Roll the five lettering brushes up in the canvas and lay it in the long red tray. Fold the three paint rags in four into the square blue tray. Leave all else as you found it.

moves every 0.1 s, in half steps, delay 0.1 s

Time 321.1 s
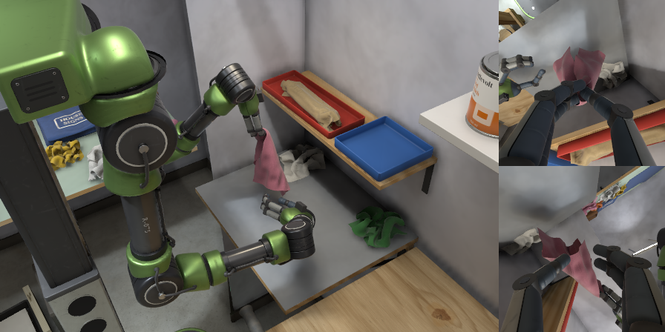C539 R500734497449518584420455461034t500474646i512525647m488525647e435699410 L490693529519597511503488599000t500506646i512497647m488494647e412696507

R478518533511494519500
R468514549
R461510558
R460504563
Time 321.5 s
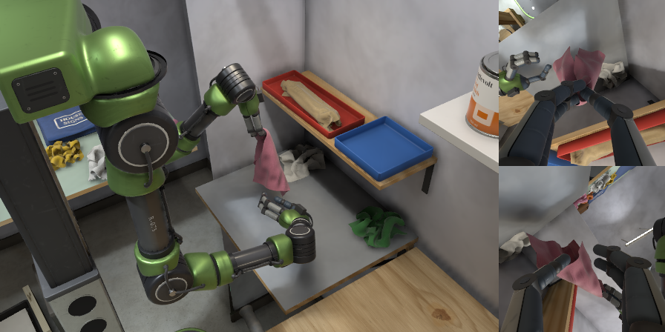C539 R496737504446509584425450457034t500474646i512525647m488525647e438699411 L490693529519597511503488599000t500506646i512497647m488494647e412696507

R460502563
R460498563
R462496560
R464492555
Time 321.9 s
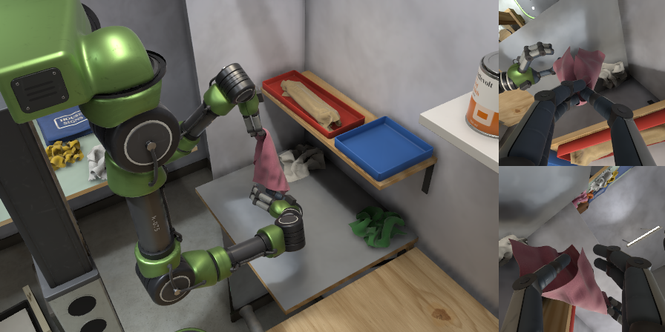C539 R490737514446509584425450457034t500474646i512525647m488525647e439699411 L490693529519597511503488599000t500506646i512497647m488494647e412696507

R472486542
R480482528
R488484515
R494490506
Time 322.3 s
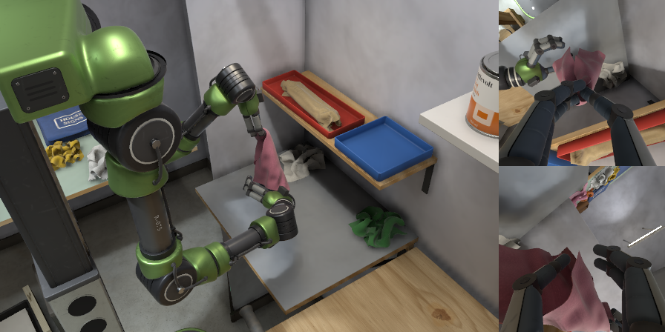C539 R486735520446510584425450457034t500474646i512525647m488525647e439699411 L490693529519597511503488599000t500506646i512497647m488494647e412696507

hold
hold
hold
hold
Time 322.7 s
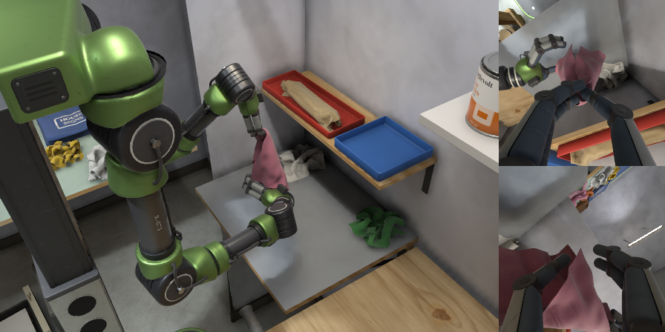C539 R486734520446510584425450457034t500474646i512525647m488525647e439699411 L490693529519597511503488599000t500506646i512497647m488494647e412696507

hold
hold
hold
hold
hold
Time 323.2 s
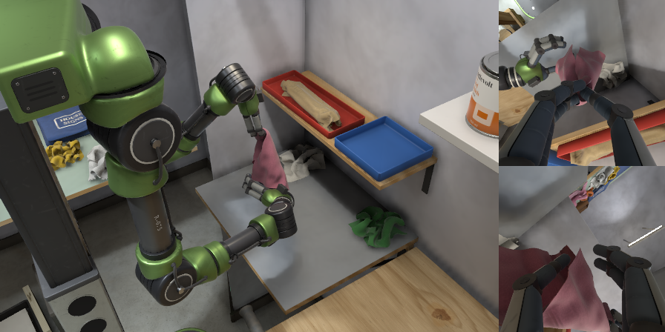C539 R486734520446509584425450457034t500474646i512525647m488525647e439699411 L490693529519597511503488599000t500506646i512497647m488494647e412696507

hold
R497496503t500505500i500495500m500495500
R494492506
R493490509t500505500i500495500m500495500
R493490509t500505500i500495500m500494500
Rt500505500i500495500m500495500
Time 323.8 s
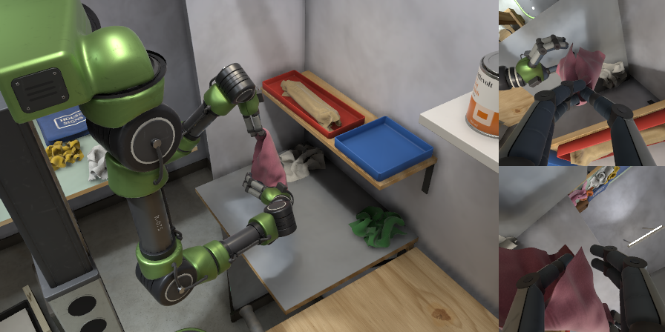C539 R485733521446509584425450457023t500480646i512519647m488520647e439699411 L490693529519597511503488599000t500506646i512497647m488494647e412696507

Rt500505500i500495500m500494500
Rt500505500i500495500m500494500
Rt500505500i500495500m500494500
Rt500505500i500495500m500494500
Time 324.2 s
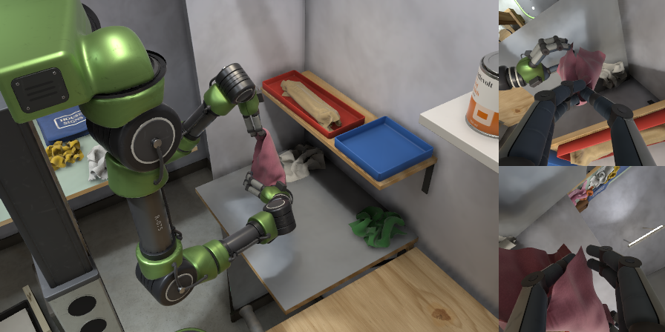C539 R485733522446510584425450457010t500486646i512513647m488513647e440699411 L490693529519597511503488599000t500506646i512497647m488494647e412696507

Rt500505500i500495500m500494500
Rt500505500i500495500m500494500
Rt500505500i500495500m500494500
Rt500505500i500495500m500494500
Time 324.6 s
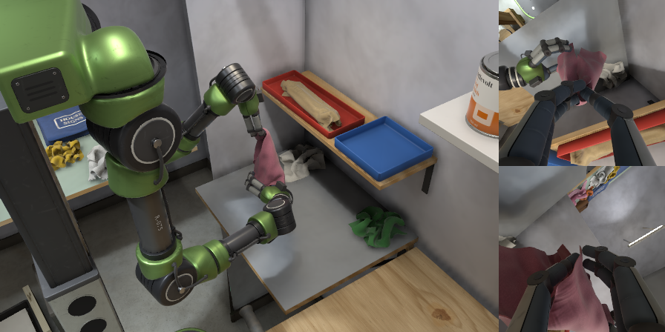C539 R485733522446509584425450457000t500492646i512507647m488506647e440699411 L490693529519597511503488599000t500506646i512497647m488494647e412696507

Rt500506500i500494500m500494500
Rt500506499i500494499m500495499
Rt500506497i500495498m500493497
Rt500515493i500488495m500486494
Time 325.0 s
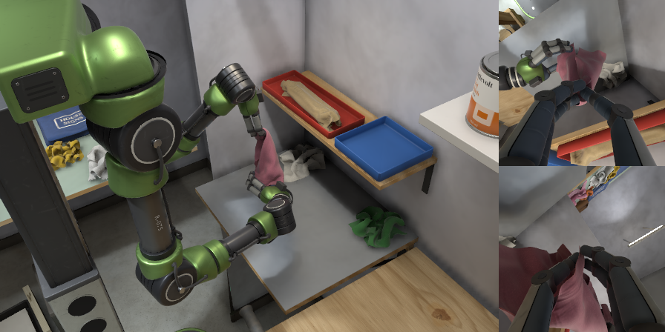C539 R485733522446509584425450457000t500493647i512506648m488505649e440699411 L490693529519597511503488599000t500506646i512497647m488494647e412696507

Rt500522488i500483491m500481490
Rt500524486i500481490m500479489
hold
hold
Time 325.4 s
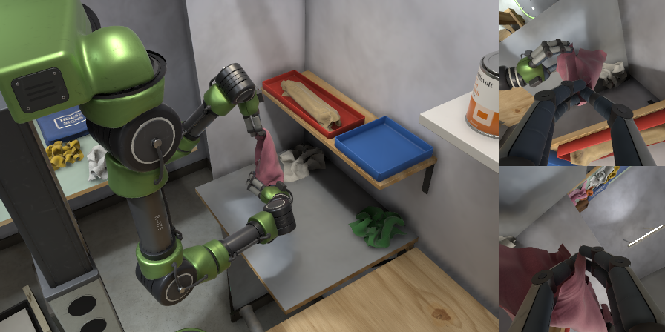C539 R485733522446509584425450457000t500496646i512504647m488503648e440699411 L490693529519597511503488599000t500506646i512497647m488494647e412696507

hold
hold
hold
hold
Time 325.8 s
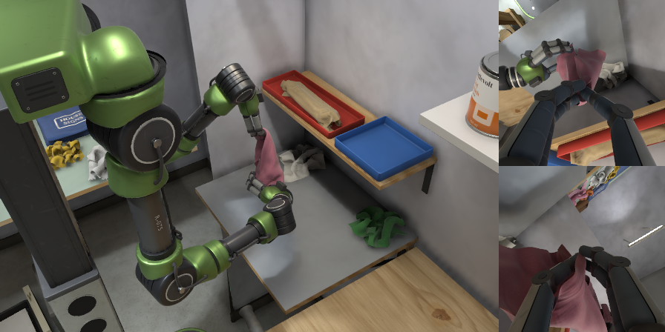C539 R485733522446510584425450457000t500496646i512504647m488503648e440699411 L490693529519597511503488599000t500506646i512497647m488494647e412696507

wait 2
R500494494496500495500 L494502500500502500500
R502490489492498488500 L488504502501508502500
R504484482485498480500 L482506502503514501500
R506482475479496476500 L478506503503518503500
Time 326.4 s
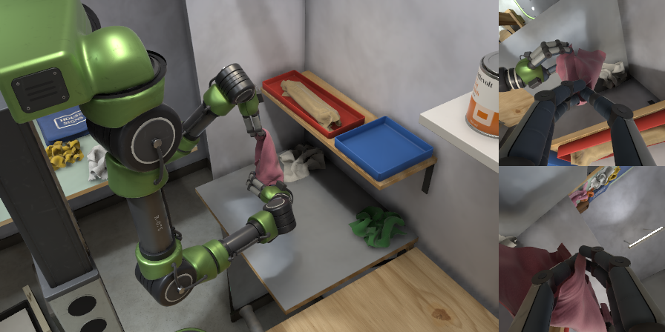C539 R485732521446513583423452458000t500496646i512504647m488503648e439699410 L489694529519598511505488599000t500506646i512497647m488494647e411696507

R507478472477496472500 L476508504503520503500
R508478470475496471500 L476508504503522503500
R508478470477496470500 L476508504503522503500
R508478470475496471500 L478510503505522502500
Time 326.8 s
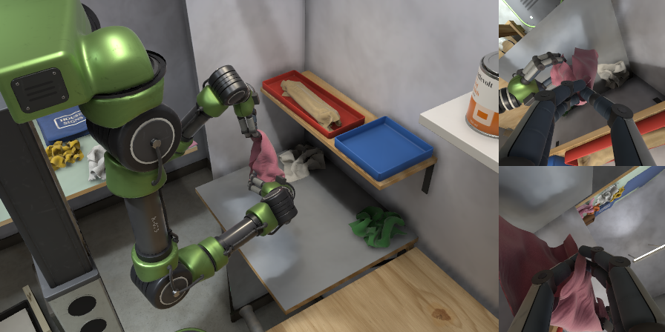C539 R487729516448534578416460462000t500496646i512504647m488503648e437699408 L486695530518598511518486597000t500506646i512497647m488494647e405698508

R508478470475496471500 L478510503505522502500
R509478471475496471500 L478510503503522503500
R507478472477496470500 L475508502503522503500
R507478472477494470500 L477508502503522501500
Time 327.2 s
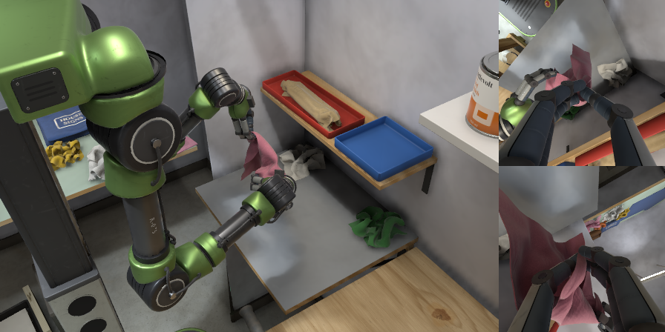C539 R489727511453551572412468465000t500496645i512504647m488503648e435699407 L483697530518598511528484595000t500506646i512497647m488494647e399699508

R505476471475496471500 L477510500503522501500
R505474471475496471500 L476510498501522502500
R501470472475496471500 L476510498501522502500
R499468473475496471500 L477510495501522502500
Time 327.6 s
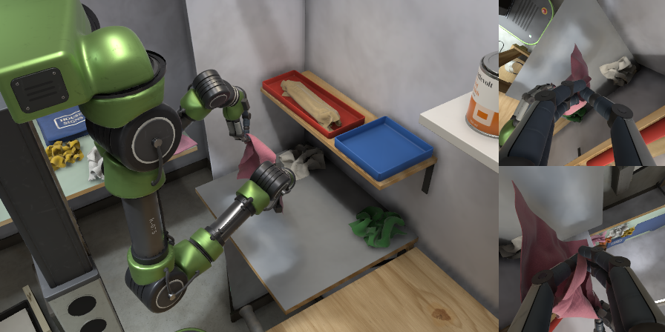C539 R490723506462569562408480467000t500496645i512504646m488503648e435699406 L479699530518598509541484590000t500506646i512497647m488494647e393699508

R495466474473498471500 L476510493501524502500
R493464475473498471500 L478510491499524503500
R491460475471498472500 L476510492499522503500
R491458475471498472500 L478510491499522503500
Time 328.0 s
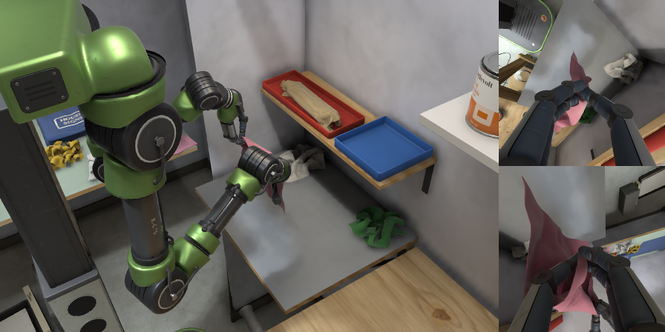C539 R490718502472581552406489468000t500496645i512503646m488503648e436699405 L476700529518598507552484584000t500506646i512497647m488494647e387700508

R491458475472500474500 L478510491499522503500
R491460475474500473500 L478510491499522503500
R491460475474500473500 L478510491499522503500
R490462476474498473500 L478510491499522503500
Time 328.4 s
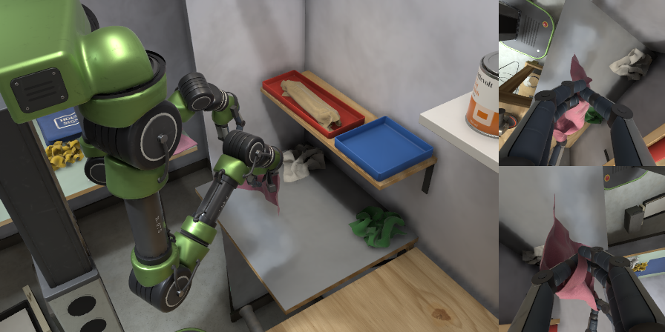C539 R490712498485591539405498468000t500496645i512503646m488503648e438699406 L473702528517598504562486578000t500505646i512498647m488494647e381699508

R490462478474498473500 L478510491499522503500
R491464480474498475500 L480508490499520503500
R492470482478500480500 L482508491499518503500
R493476486484500484500 L487506492500514500500
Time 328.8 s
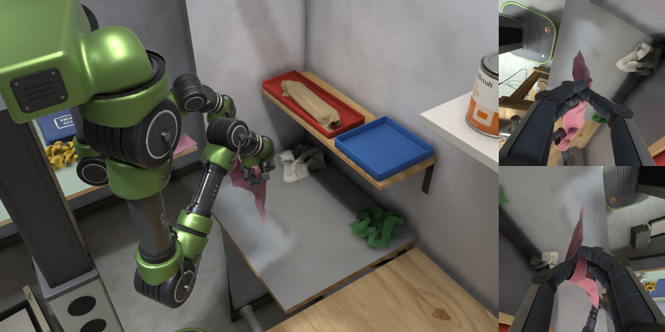C539 R489706494499597525406508467000t500496645i512503646m488503648e441699409 L469704526516599502571487570000t500505646i512498647m488494647e377699508

R496486489490500491500
R498492494 L495500498500504500500
hold
hold
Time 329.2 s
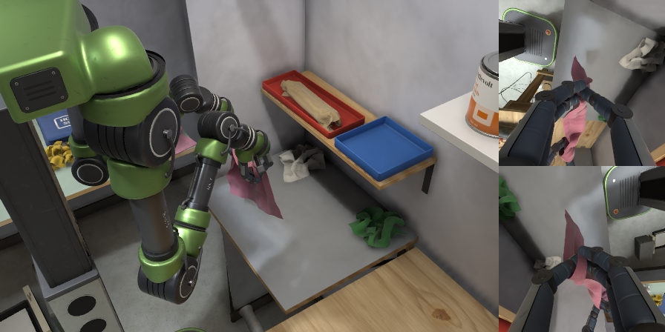C539 R488704493504598520406511467000t500496645i512503646m488503648e441699410 L468704526516599501574488566000t500505646i512498647m488494647e375699507

hold
hold
hold
hold
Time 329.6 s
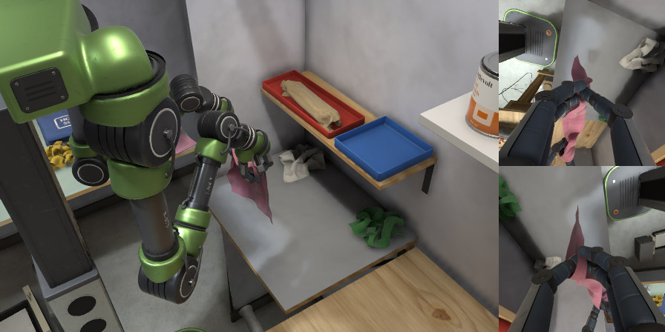C539 R488704493504598520406511467000t500496645i512503646m488503648e441699410 L468704526515599501574488566000t500505646i512498647m488494647e375699507

hold
hold
hold
hold
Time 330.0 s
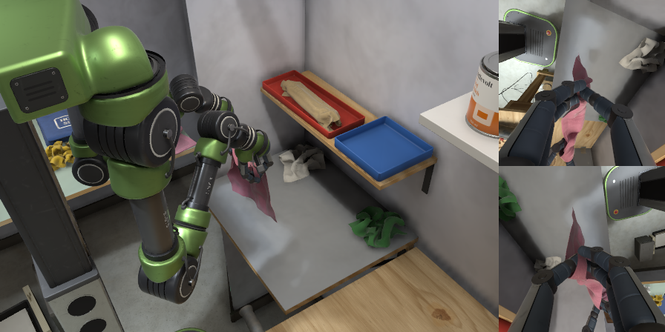C539 R488704493504598520406511467000t500496645i512503646m488503648e441699410 L468704526515599501574488566000t500505646i512498647m488494647e375699507

hold
hold
hold
hold
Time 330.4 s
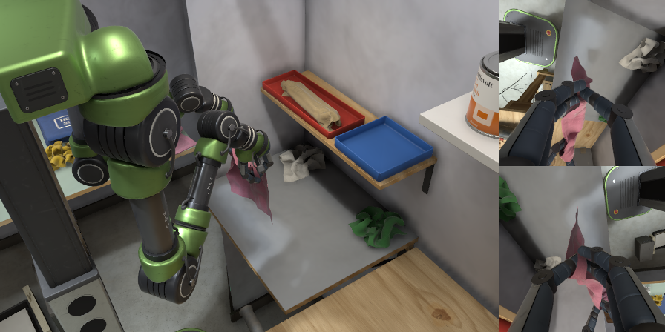C539 R488704493504598520406511467000t500496645i512503646m488503648e441699410 L468704526515599501574488566000t500505646i512498647m488494647e375699507

R491508493499500498500 L489508493
R483518489 L482518490
R473530482497498499500 L471530483
R467540478 L466540482
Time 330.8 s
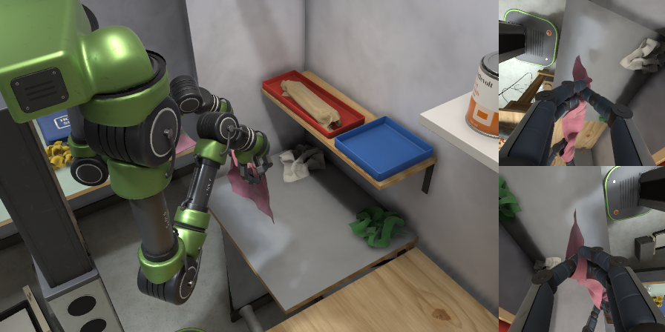C539 R487706492505598519406511467000t500496645i512503646m488503648e440699407 L467706525515599501574488566000t500505646i512498647m488494647e371698507

R473550482 L471550485
R485556486 L484556491502502499500
R502558499 L503556501
R518556510 L518556510
